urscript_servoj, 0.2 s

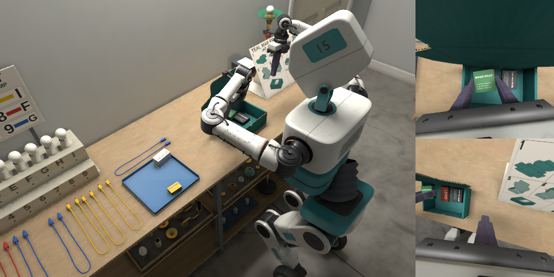R joints 110 52 -84 87 -70 105 -138, 473 -268 963, 1 18 -98, -1 -98 -18, 0. L joints 100 14 -86 90 -96 95 -95, 510 29 865, 27 6 -96, 18 -98 -1, 57. Torso joints 202. Base. Camera -308 919 1858, 54 -48 -69, -71 -71 -6
servoj([1.9195, 0.9004, -1.4587, 1.5264, -1.2197, 1.8406, -2.4089]) # right
rq_move(255) # right
servoj([1.7425, 0.2530, -1.5087, 1.5697, -1.6827, 1.6622, -1.6598]) # left
rq_move(141) # left
set_torso([0.202])
set_base([0.000, 0.000, 0.0000])

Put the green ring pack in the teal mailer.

servoj([1.7409, 0.1206, -1.5056, 1.4648, -1.6916, 1.6338, -1.7235]) # left
rq_move(160) # left
set_base([0.000, 0.000, -0.0001])
